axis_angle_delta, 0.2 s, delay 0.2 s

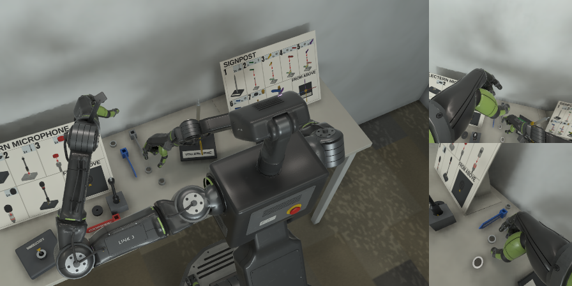R 421 192 62, -19 33 -93, 86 50 0, 28, tips 15 17 124, 15 77 126, 6 44 74, -10 40 66, -21 39 59. L 383 320 497, 32 -70 -64, -91 -41 0, 25, tips 15 -19 125, 15 -74 126, 7 -43 74, -10 -41 66, -21 -39 60. Base. Camera -487 474 1590, 48 -28 -83, -44 -90 5

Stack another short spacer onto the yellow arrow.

right position: 0.4 1.7 -3.6; gripper: 1.9; thumb: 0.0 0.6 -0.1; index: 0.0 -0.7 -0.1; middle: 0.0 0.0 0.0; ring: 0.0 0.1 -0.1; little: 0.0 0.0 0.0
left position: 0.0 0.1 0.0; gripper: 2.5; thumb: 0.0 0.0 0.0; index: 0.0 0.0 0.0; middle: 0.0 0.0 0.0; ring: 0.0 0.0 0.0; little: -0.1 0.0 -0.1
base: 0.0 0.0 0.0
